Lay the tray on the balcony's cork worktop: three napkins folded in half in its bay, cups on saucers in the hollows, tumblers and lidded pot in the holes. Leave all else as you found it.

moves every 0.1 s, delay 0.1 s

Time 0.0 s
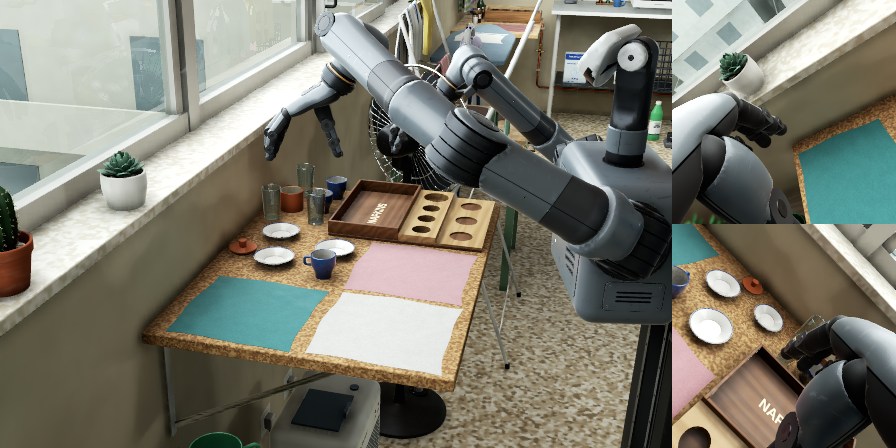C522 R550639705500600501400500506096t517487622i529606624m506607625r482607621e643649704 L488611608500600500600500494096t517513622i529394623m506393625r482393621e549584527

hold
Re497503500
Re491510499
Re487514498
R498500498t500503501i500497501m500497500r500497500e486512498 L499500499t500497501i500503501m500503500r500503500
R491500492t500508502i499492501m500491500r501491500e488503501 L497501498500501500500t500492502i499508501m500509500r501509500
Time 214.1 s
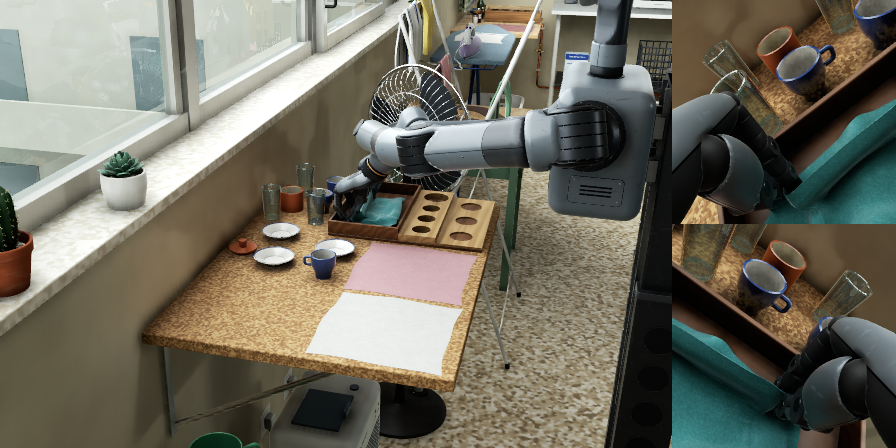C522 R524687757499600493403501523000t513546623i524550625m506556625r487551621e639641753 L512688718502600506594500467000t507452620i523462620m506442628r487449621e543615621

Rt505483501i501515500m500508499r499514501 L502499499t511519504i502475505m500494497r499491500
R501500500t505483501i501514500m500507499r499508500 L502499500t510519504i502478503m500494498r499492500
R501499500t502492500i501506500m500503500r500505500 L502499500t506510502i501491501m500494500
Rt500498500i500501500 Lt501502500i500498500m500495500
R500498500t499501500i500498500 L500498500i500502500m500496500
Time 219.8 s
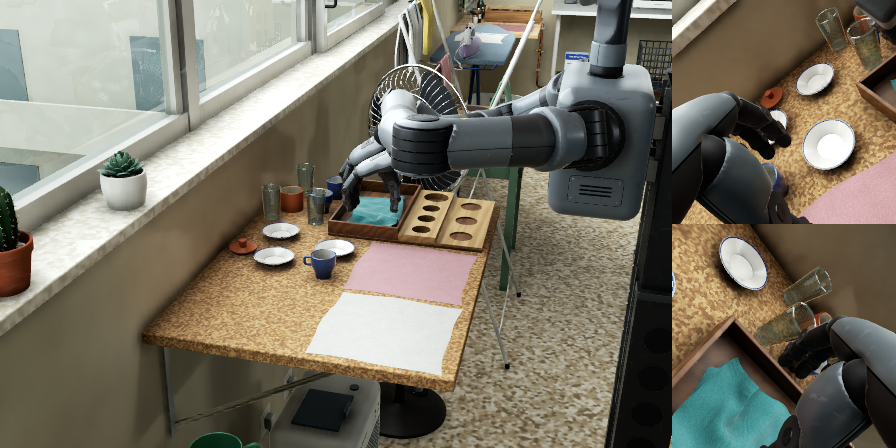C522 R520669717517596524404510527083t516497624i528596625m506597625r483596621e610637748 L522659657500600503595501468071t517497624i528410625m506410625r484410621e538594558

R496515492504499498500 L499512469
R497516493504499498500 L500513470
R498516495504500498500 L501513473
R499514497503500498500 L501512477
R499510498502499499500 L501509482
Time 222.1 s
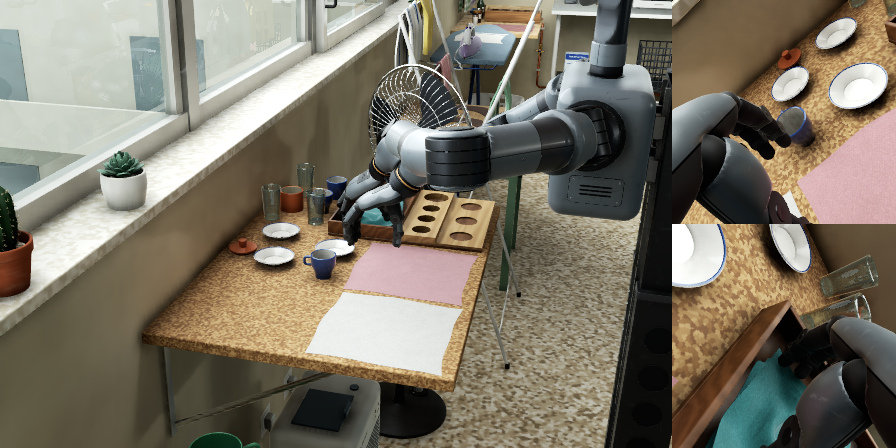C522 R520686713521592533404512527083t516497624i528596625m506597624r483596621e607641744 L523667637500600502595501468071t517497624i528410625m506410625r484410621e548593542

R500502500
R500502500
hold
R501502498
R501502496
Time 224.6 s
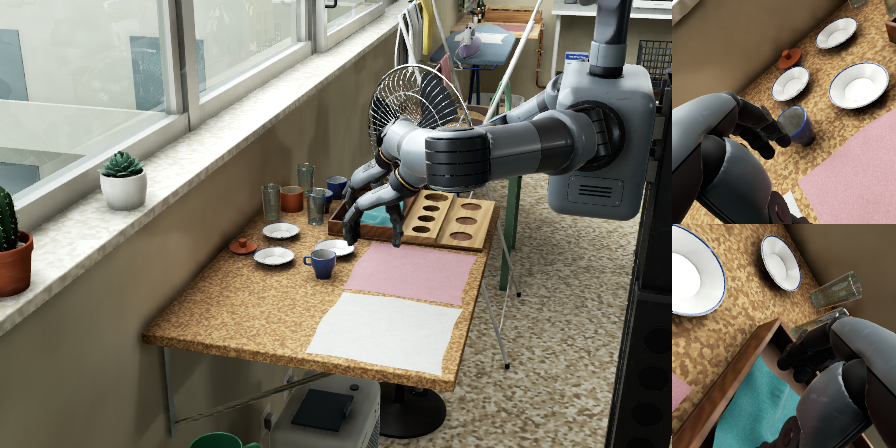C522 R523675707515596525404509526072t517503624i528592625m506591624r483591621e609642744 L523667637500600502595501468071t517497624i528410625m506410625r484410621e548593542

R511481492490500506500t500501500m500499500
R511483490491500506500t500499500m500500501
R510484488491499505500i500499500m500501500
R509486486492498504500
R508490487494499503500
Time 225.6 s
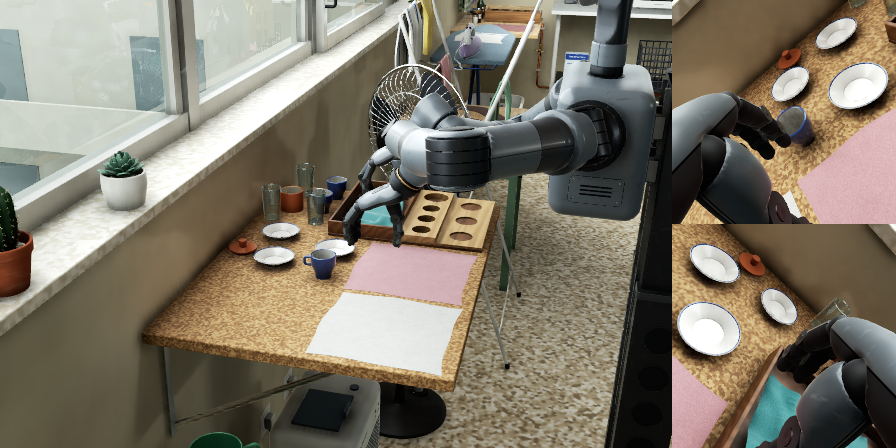C522 R531664697502600503402501522071t517503624i528590625m506591625r484590621e619644747 L523667637500600502595501468071t517497624i528410625m506410625r484410621e548593542

R500500500
R501500499 L500500500
R501502493499500501500 L499504501
R502505486 L499509502
R503509480498500501500 L499514503500499499500
R503512476498500502500 L498517504
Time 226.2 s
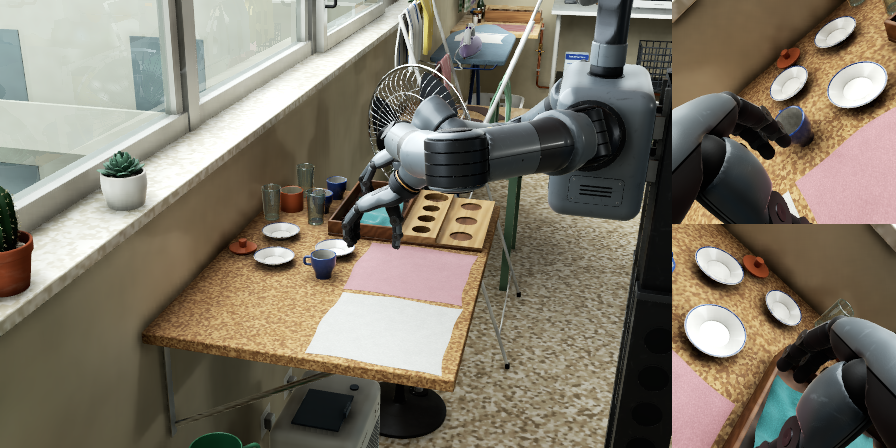C522 R531666693501600502403501522071t517503624i528590625m506591625r484590621e618646745 L522670638500600502595501468071t517497624i528410625m506410625r484410621e547595543

R503516477498500502500 L498518504
R504518481498500502500 L499518503
R503520486498500502500 L500517501501500500500
R503522490 L500517500
R502526493 L500518500
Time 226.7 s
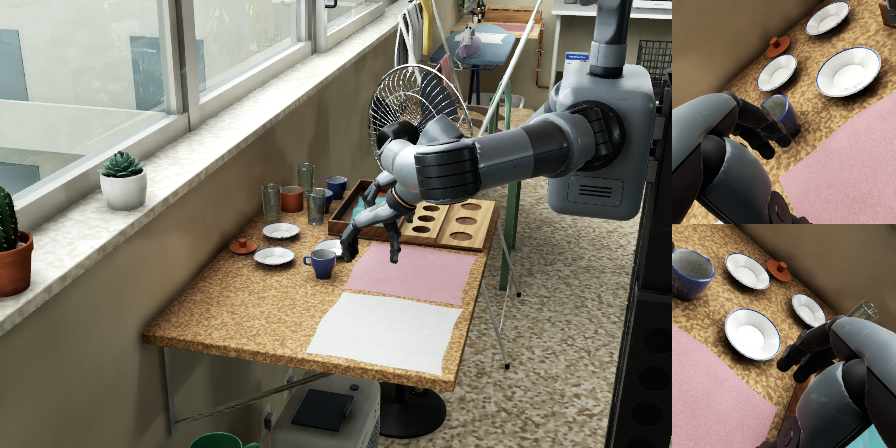C522 R533675683498600498403498522071t517503624i528590625m506591625r484590621e620651741 L522680639501600503595500469071t517497624i528410625m506410625r484410621e545601546

R501527496e507504499 L500517500
R501525498 L500518500
R501522500 L500519500
R500516500 L500516500
R500511500 L500511500
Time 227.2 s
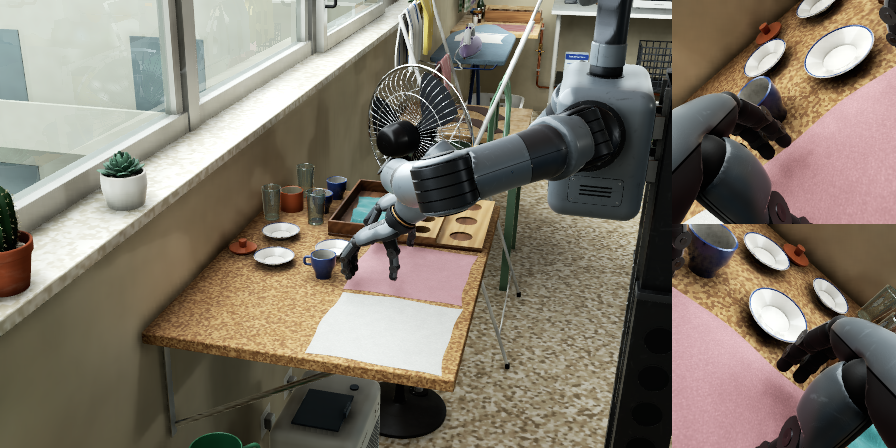C522 R533688681498600498403498522071t517503624i528590625m506591625r484590621e623653740 L522690639501600503595500468071t517497624i528410625m506410625r484410621e545606547

L501506500
hold
hold
R500500500
L500500500
R500502499 L500501500
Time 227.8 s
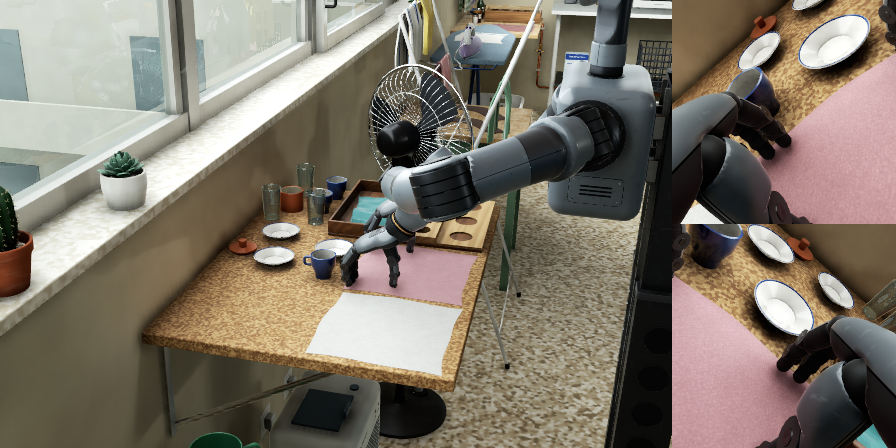C522 R533690681498600498403498522071t517503624i528590625m506591625r484590621e623654739 L522692639501600503595501468071t517497624i528410625m506410625r484410621e544607548

R500503500 L500503500
R500503500 L500504500
R500503500 L500504500m500501500r500501500
R500505500 Lt500496500i500502500r500505500
Lt500491500i500505500m500503500
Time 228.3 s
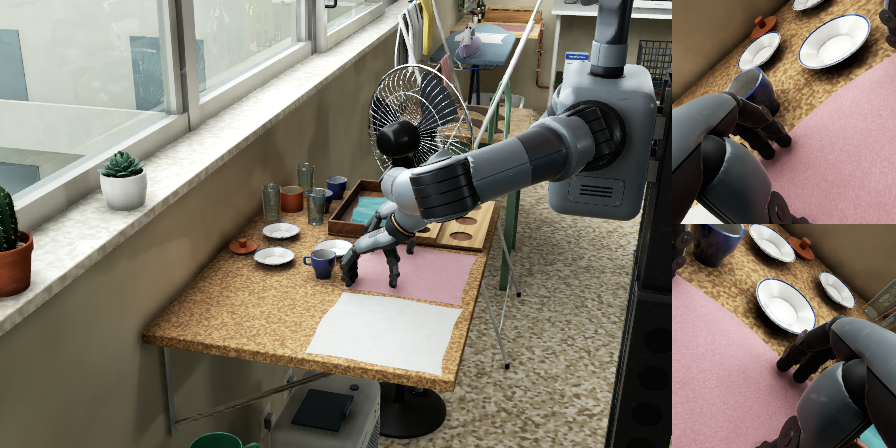C522 R533691681497600498403498522071t516503624i528590625m506591624r484590621e624654739 L522692639500600503595501468071t517498624i528410625m506410624r484411621e544607548

Lt500490500
Li500504500m500504500r500502500
Lt500493500r500503500
Rt501500500 Lt500495500
Lt500496500i500499500r500503500
Rm500499501 Lt500497500
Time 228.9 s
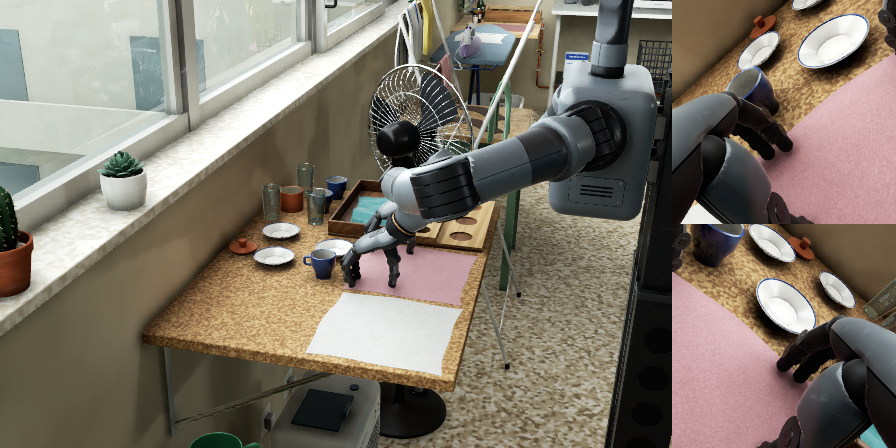C522 R533691681497600498403498522071t516503623i528590625m506590625r484590621e624654739 L522692639500600503595501468067t516496623i527415625m506411624r484418621e544607548

hold
Lt500497500
Rt501503500i500498500m500497500r500498500 Lt501495500i500501500m500504500
Rt500505500i500495500m500495500r500496500 Lt501484500i500506500m500507500
R500505500r500496500 L500504499t502471498i499513499m500511500
Rt500506500i500495500r500496500 Lt503462494i499518498m500514499r500501500
Ri500495500m500499500r500495500 Lt503464492i499517497m500514498r500505499
Rt501506500i500495500 Lt503470491i499516497m500515498r501510499
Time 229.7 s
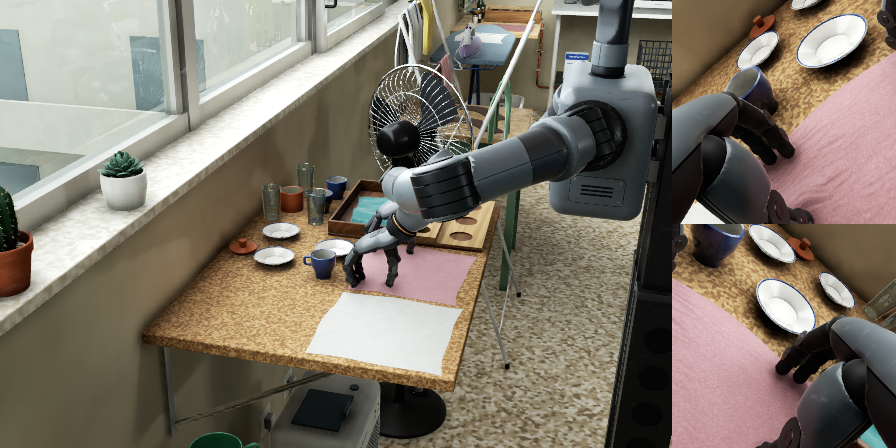C522 R533691681497600498403498522067t516504623i527585625m506590625r484586621e624654739 L522692639501600503595501468029t518471622i526429624m506422624r484419621e544607548

Rt501502500i500495500r500495500 Lt501484495i499513497m500515499r501513500
Ri500495500r500495500 L501503499i499510498m500514499r501512500
Ri500495500r500495500 Lt500494499i499509498m500512499r501510500
R500504500i500495500r500495500 L501504499t501493497i499510497m500510498r501508500
R499500500500500500500i500495500r500495500 L499500500500500500500t498515507i500496503m500494502r500503500
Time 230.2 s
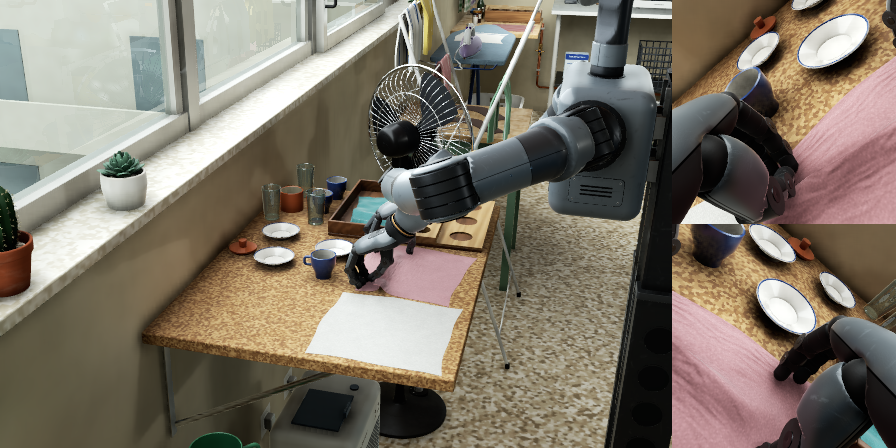C522 R533691681497600498403498522063t516504623i526578625m506589624r485578621e624654739 L522693640500600504595501468000t519451616i525442622m506438622r486436621e544608548

Ri499495500r500495500 Lt498513507i500497502r500505500
Ri499495500r500495500 Li500498502r500505500
Ri499495500m500501500r500494500 Lt500502503i500500502r500505500
Ri499494500r500494500 Lt500499501i500502501r500505500
Ri499494500r501494500 Lt500498501i500504500r500505500
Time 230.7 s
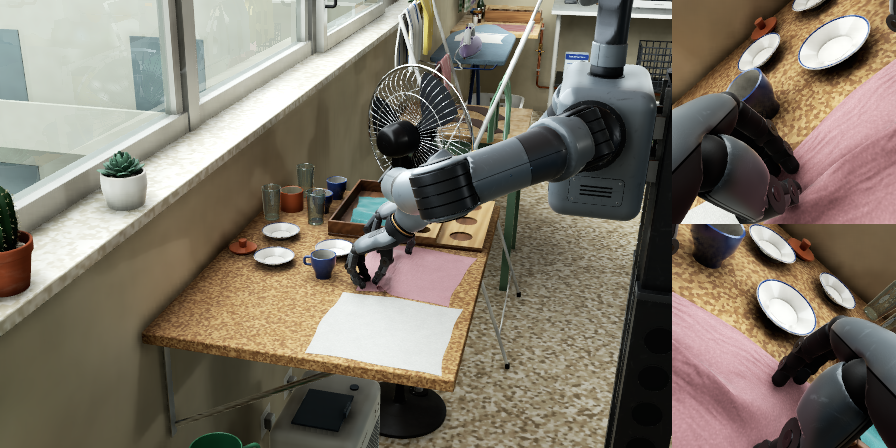C522 R533691681497600498402498522058t517505623i526570625m506589624r485570621e624654739 L521692640500600504595501468008t517461623i525441625m506432624r487443621e544607548

R500501500i499494499r501494500 Lt500497500i499506499r500505500
R500502500i499494499r501494500 L500503500t500496500i499506500r500506500
R499504500i499494500r501494500 Lt500496500i500504500r501506500
R499504500r501494500 L499504499t500495500i500505500
Ri500496500r501494500 Lt500494500i499506499
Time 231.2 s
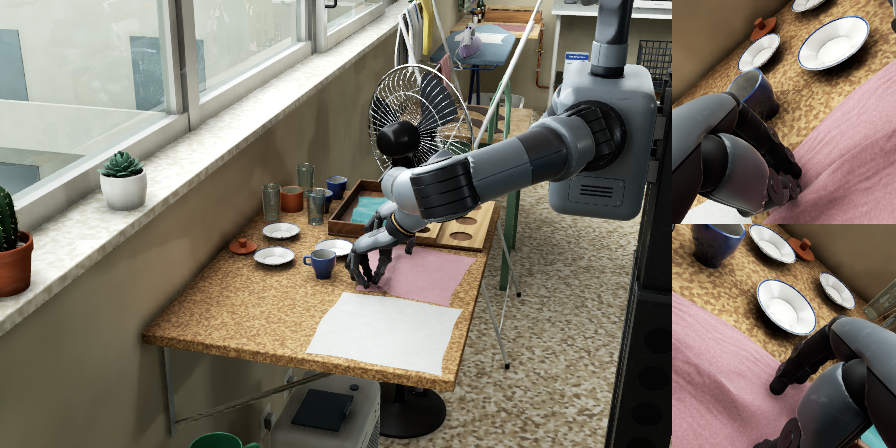C522 R533691681497600498402498522053t517505623i525561625m506589624r486561621e624654739 L522692640500600504595501468004t517459624i524447625m506431624r487451621e544607548

Ri499494500r501494500 Lt502486494i499509496m500504499r499494500
R500505500r501494499 Lt504473488i499517493m500509498r500495500
Rt500505500i500498499m500499500r500499500 L498504499t506464481i498522490m500511497
Rt501519499i499491496m500495500r499513500 Lt506466482
Rt502532496i499484493m500490499
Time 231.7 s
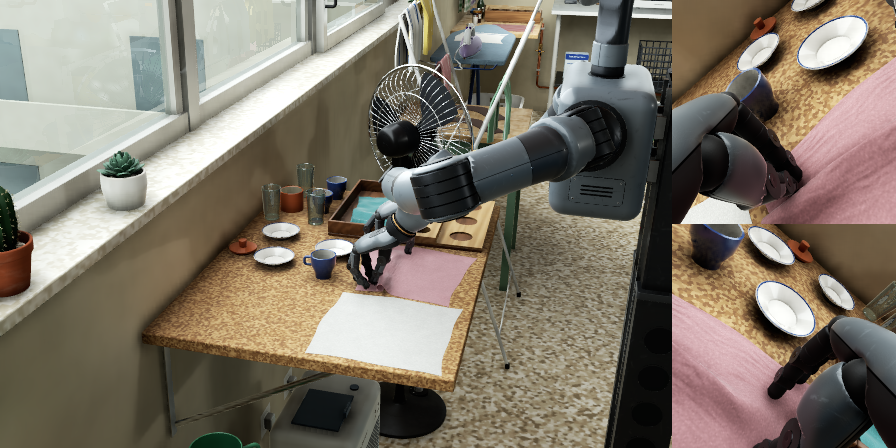C522 R533691681496600498403497522052t517506623i525559625m506589624r487554621e624654739 L522692640500600504595501468000t513450621i524450625m506439622r487447621e544608548

Rt503540492i499482492m500488499r499510500 Lt508474486m500505499r500501500
Rt503537491i499486494m500488498r500501500
Rt502524493i499489497m500489499r501494500
Rt503520493i499487497m500490499r501493500 Li499518491m500506498
Rt503520492i499484494m500490499r501493500
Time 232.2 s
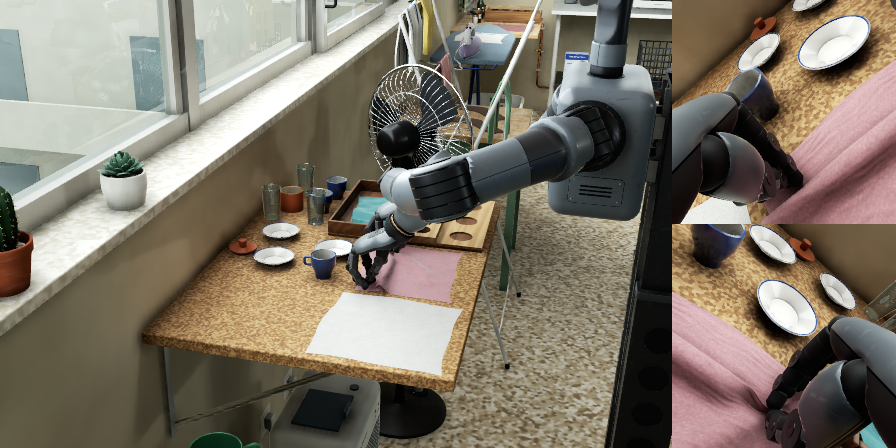C522 R532691681497600498402497522012t516533621i523546622m506577623r486563621e624654739 L521692640500600504595501468000t512448621i523453624m506438623r487448621e544608548

Rt504522491i499483492m500490499r501493500
Rt505524490m500493499r501493499
Rm500495499
Rt505525490m500496500r500496499
Rm500497500r500497500
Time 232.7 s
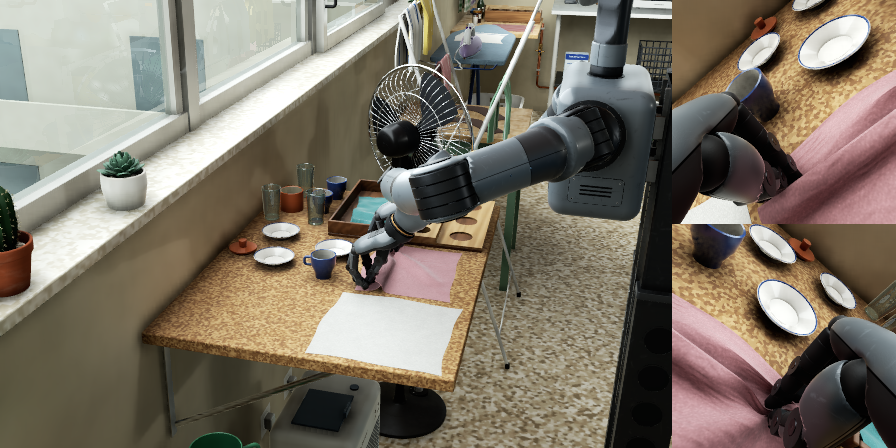C522 R533691681497600498403497522003t515535621i523546623m506565621r487554621e624654739 L521692640500600504595501468000t512447621i523453624m506438623r487448621e544608548

Rt505524490m500497500r500497500
Rt506525490m500497500r500497500
hold
Rm500498500r500498500
Rt506524489m500498499r500498500
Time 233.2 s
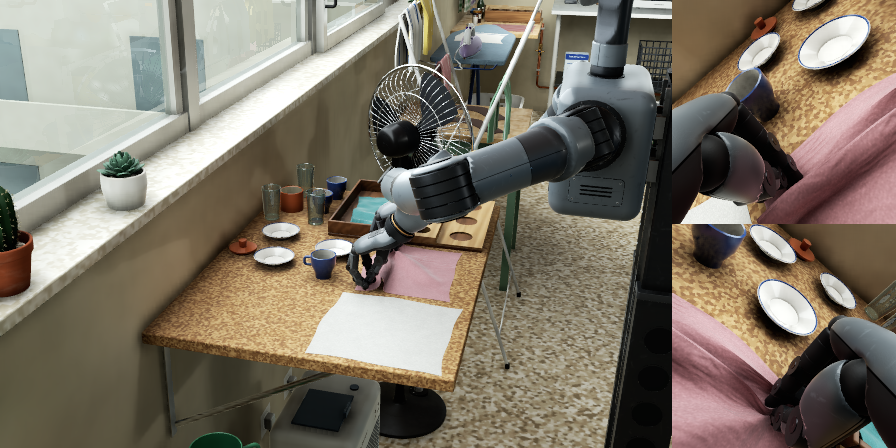C522 R533691681497600498402497522000t514538621i523547624m506561622r487550621e624654739 L521692640500600504595502468000t512447621i523453624m506438623r487448621e544608548

Rm500498499r500498500
hold
Rm500498500
hold
hold
Rt508523490
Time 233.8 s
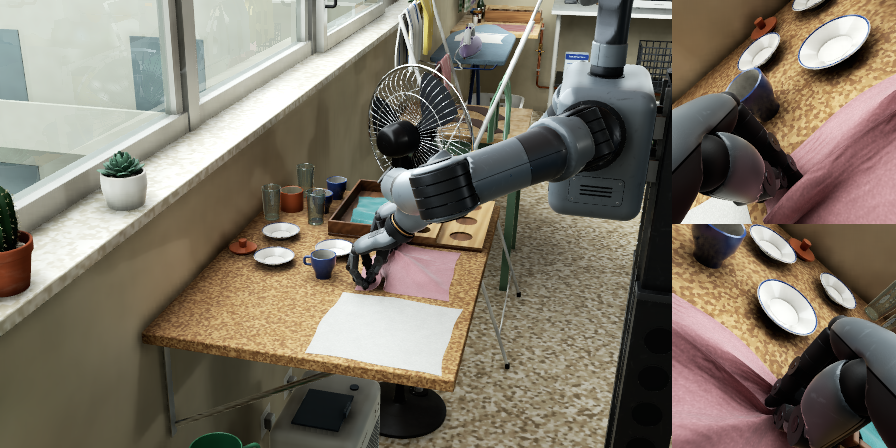C522 R533691681497600498402497522000t512540620i523547624m506560622r487548621e624654739 L521692640500600504595501468000t512447621i523453624m506438623r487448621e544608548

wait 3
Rt508520491i499484492m500499500r500501500
Rt506503499i500502500m500508502r499513502 L498502500
Rt505479504i502526503m500520503r497530502 L496502501
Rt505467503i503537501m500524502r497532501 L495502501
Rt505464503m500520501r498524498 L494502501
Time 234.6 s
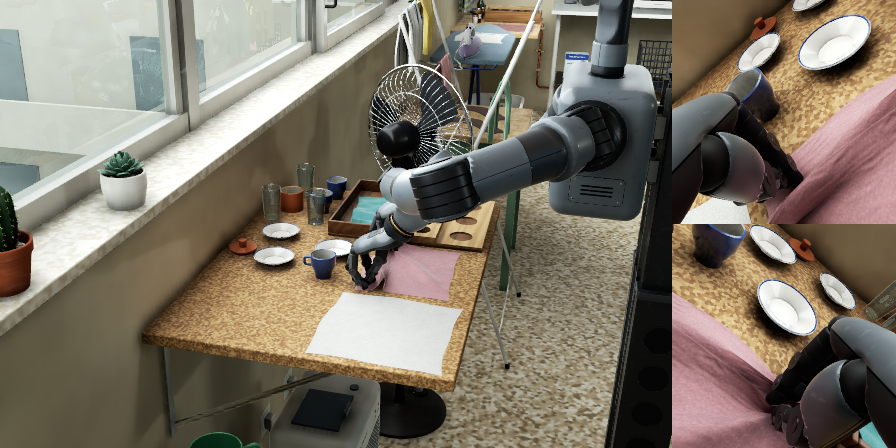C522 R533691681497600498402497522023t516529623i525561625m506576624r485573623e624654739 L521693640500600504595501468000t512447621i523454623m506438623r487448621e544608548

Rt502471500i503528498m500515500r499511498 L493502502
Rt501475499i502521496m500505500r499507499 L493502502
Rt501477498m500501500 L494502501
Rt500480497i500502500m500498500 L494502501
Rt500486498i499493502m500498500 L493502502
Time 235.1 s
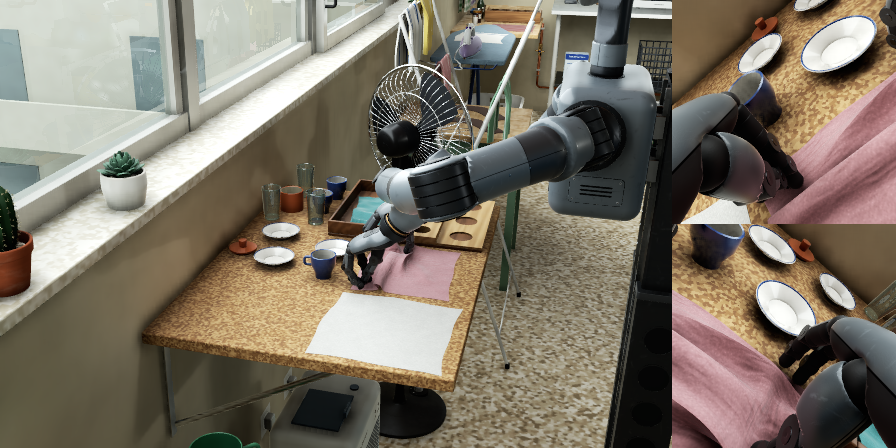C522 R533691681497600498402498522075t518500622i528595622m506589624r484586621e623654739 L518693640500600504595501468000t512448621i523455623m506439623r487448621e544608549

Rt499503501i499489503r500497500 L493501502
Rt500524502i499485501m500493500r500495500 L493501502
Rt501538499i499482499m500490499 L493502502
R500503501t501542497i499483498m500489499 L493502502
Ri499488498m500491499r500496500 L493502501
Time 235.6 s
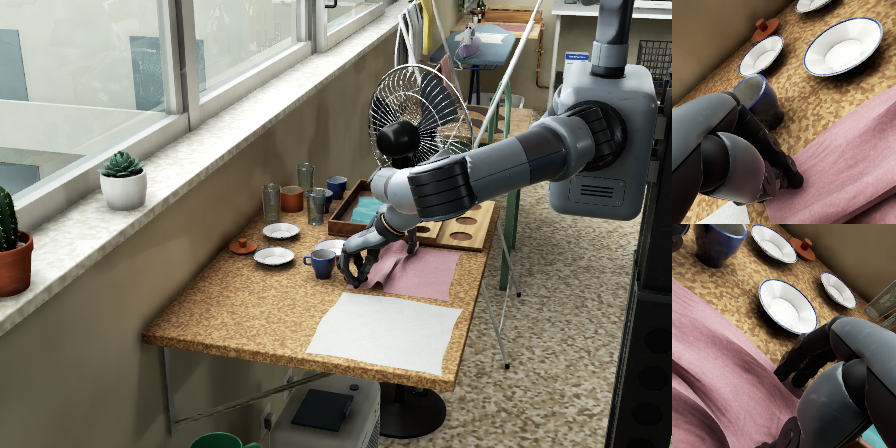C522 R534691681498600498402498522041t517519623i526572623m506580623r484582621e624654739 L516693641500600503595501468000t512448621i523455623m506438623r487448621e543608550

R496503502t501518497i499492499m500490500r501491500
Rt500501500m500491500r501486500
Rt499493502i500498501m500492501r501487500 L498502500
Rt499492502r501490500
Ri500501501r501494500
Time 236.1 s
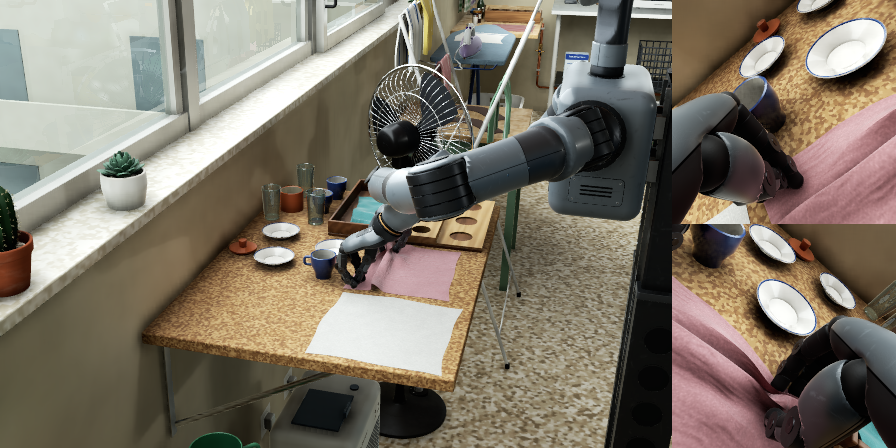C522 R533691681497600498402497522021t517531622i525564623m506571624r486566621e624654739 L515693641500600504595501468000t512448621i523455623m506438623r487448621e543608550

Rt499492501i501506501m500499500r500502500
Rt500488501i501512501m500506500r499510500
Rt500480501i502516501m500514500r499516500
Rt500474501i502516501m500520500r499513500
Rt500474500i501511500m500518499r499512500
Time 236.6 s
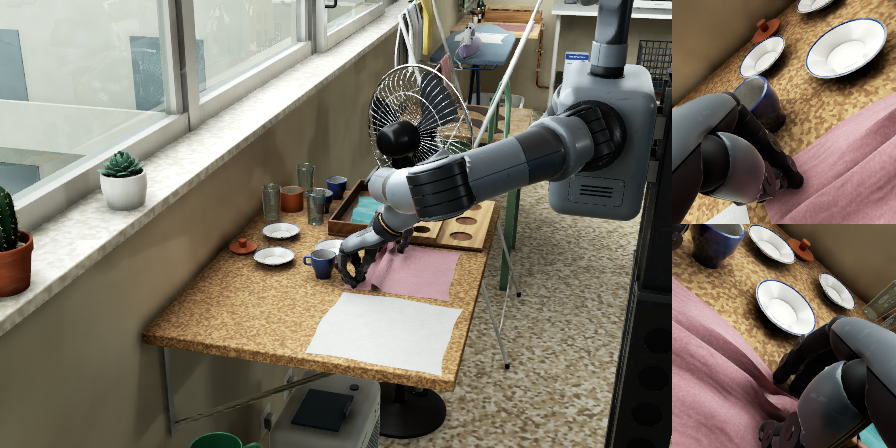C522 R533691681497600498403497522048t517517623i527580625m506583624r485578622e624654739 L515693641500600504595501468000t512448621i523455623m506439623r487448621e543608550

R501499500t499477499m500508500r499508499 L498498500t507484492i499508496m500501500r500495501
R501494500t499483498m500499500 L498492500t502511502i501484504m500489502r498481502
R499486500t500497500m500495501 L499486501t504538504i503465503m500480502r497470501
R500480499t500508501r500501500 L501481501t501540504i503466502r498476499
R502481499t500511501 L503481500t503533502i503470500m500485500
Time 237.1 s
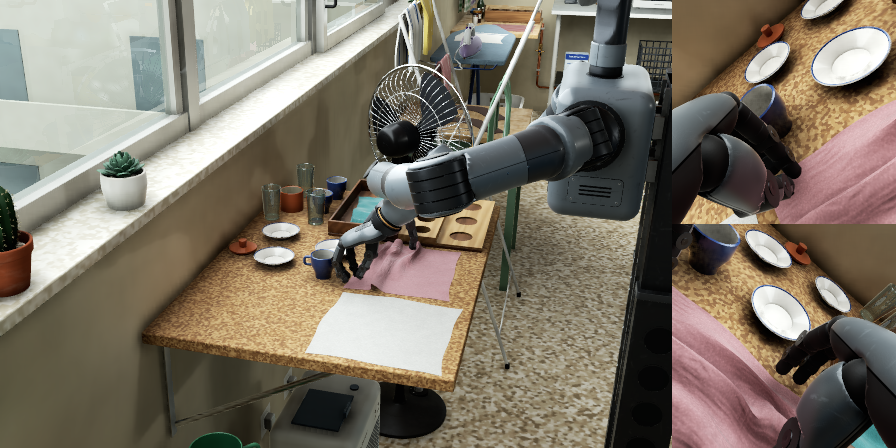C522 R533686681497600498403498522072t517498623i527586625m506587625r484586621e623653739 L515688641500600503595501468033t515474625i526428627m506422625r485422623e543605549

R504484499500500501500t500509501m500499500 L505483498500500502500t502519499i501486498r499491498
R508487498501500502500 L511487496501500502500
R512489497t500502500 L517489495501500502500
R515492496500500501500 L521491494500500502500
R516494496500500502500 L521494493500500502500
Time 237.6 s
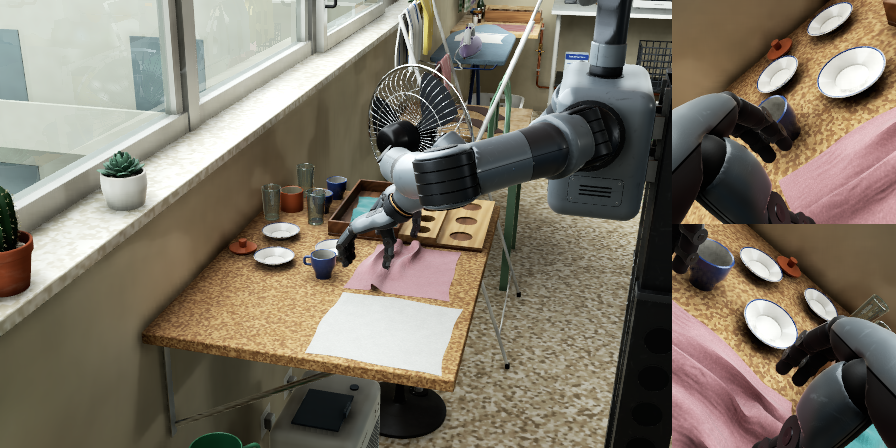C522 R538679680495600499403495522063t517507624i527586625m506587625r484587621e624653740 L521680639496600504595505468062t517493624i527414625m506414625r484413621e546601545

R514496497 L519497494500500502500
R510498498 L514499496
R506500498e502498503 L508500498
L503500499500500500500
L500500500
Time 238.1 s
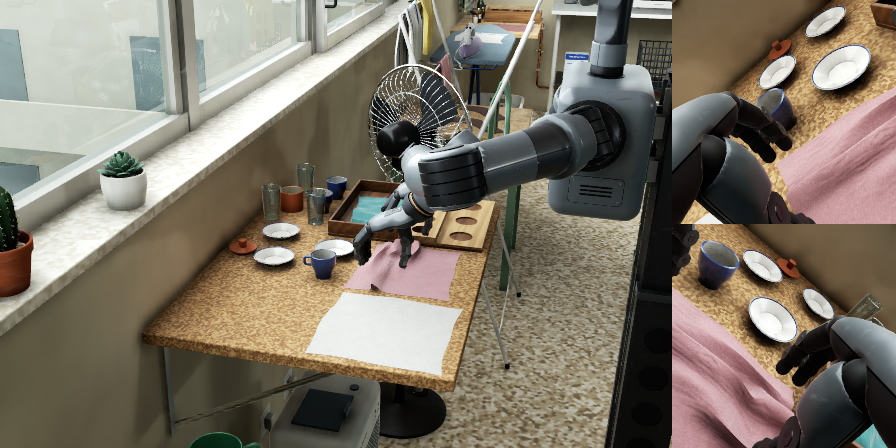C522 R542678679493600499403494522063t517507623i527586625m506587625r484587621e627653741 L528679637494600505595507468063t517493624i527414625m506414625r484413621e547601543

hold
hold
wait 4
R500500501 L501500501
hold
hold
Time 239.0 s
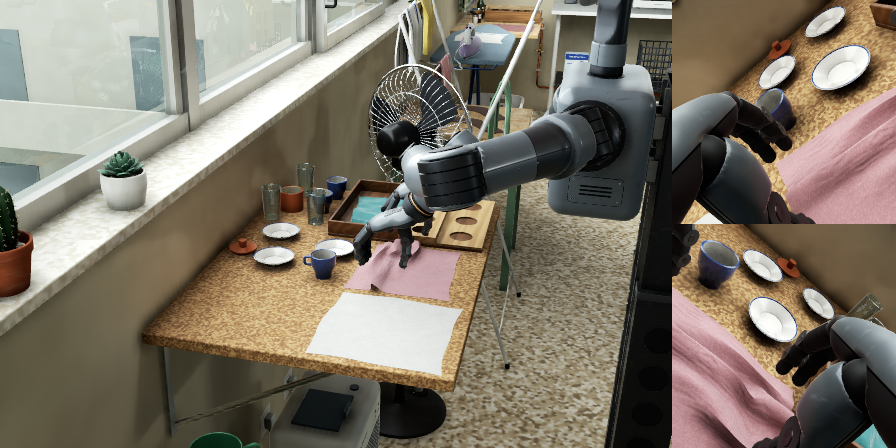C522 R542678679494600499403494522063t517507623i527586625m506587625r484587621e627653741 L528679638494600505595507468063t517493624i527414625m506414625r484413621e547601544

hold
R501502500501499502500t500496500i500504500m500503500r500504500 L503503499501500501500t500504500i500496500m500496500r500496500
R501505499501499504500m500504500 L507506499501500503500
R500509499501500506500 L511509499501500506500m500496500
R500511500502500508500 L512511499502500507500
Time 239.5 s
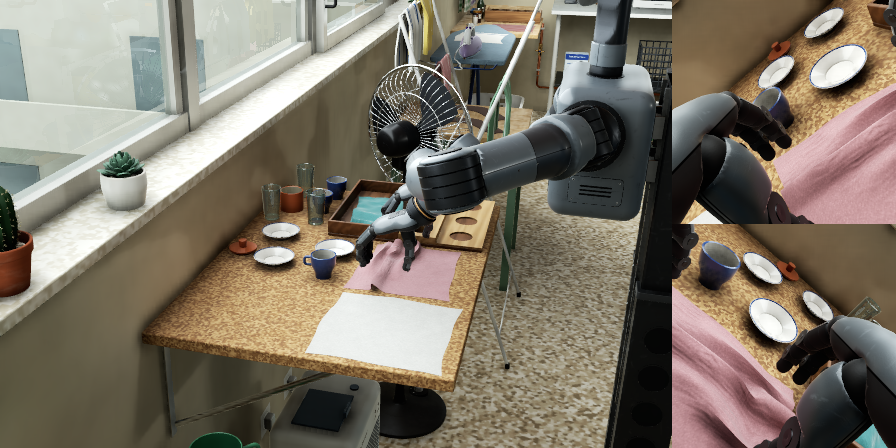C522 R542680679488599500403489521069t517504624i527590625m506590625r484590621e629653742 L530681637490599506594512468069t517496624i527410625m506410625r484410621e547603544

R501513500502500507500 L509513499502500506500
R501514499501500505500 L506513500502500505500e496505507
R501513499500500503500 L507513505503501502500e483483524
R501512500500500502500e504501499 L504512503501500501500e473458544
R500510501 L497509497e477454546
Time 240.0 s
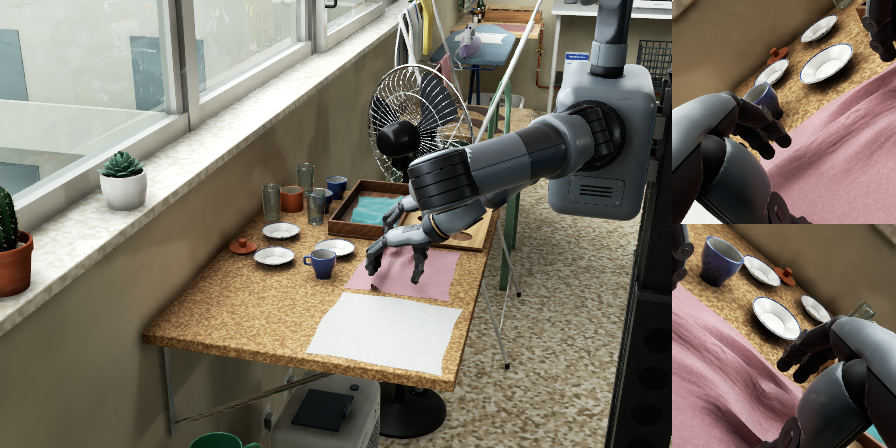C522 R542687678480598502404480521070t517503623i527590625m506590625r484590621e634654741 L534688638483598510593520469070t517497624i528410625m506410624r484410621e540599554

R500507502 L496506496499499501500e487468536
R501504500 L499504497e493482524
L500502497499500500500e497493512
Le499500503
hold
